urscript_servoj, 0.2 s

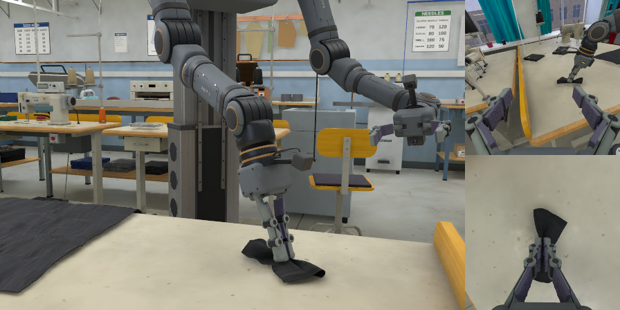R joints 16 -4 52 1 -47 -14, 551 -159 28, 35 9 -93, 24 -97 0, 3. L joints 6 12 64 99 -62 66, 542 121 195, 51 -84 -21, -86 -49 -13, 106. Torso joints 903. Camera 1105 -550 287, -87 47 -15, 47 88 1
servoj([0.2776, -0.0728, 0.9150, 0.0182, -0.8290, -0.2471]) # right
rq_move(249) # right
servoj([0.1096, 0.2035, 1.1120, 1.7258, -1.0825, 1.1563]) # left
rq_move(0) # left
set_torso([0.903])

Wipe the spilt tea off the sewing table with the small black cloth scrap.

servoj([0.4180, -0.1141, 0.6663, -0.0096, -0.7139, -0.2638]) # right
rq_move(252) # right
servoj([0.1098, 0.2039, 1.1107, 1.7272, -1.0838, 1.1549]) # left
